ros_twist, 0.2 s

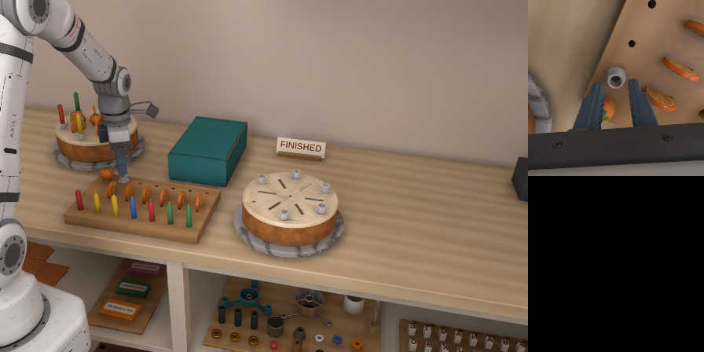R 536 81 70, 0 0 -100, -75 -66 1, 26. Base. Camera -398 -674 752, 80 32 -52, 39 -92 4

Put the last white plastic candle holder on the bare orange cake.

twist: {linear: {x: 0.002, y: 0.002, z: -0.008}, angular: {x: 0.00, y: 0.00, z: 0.00}}
gripper: {position: 0.026}
cmd_vel: {linear: {x: 0.000, y: 0.000}, angular: {z: 0.00}}
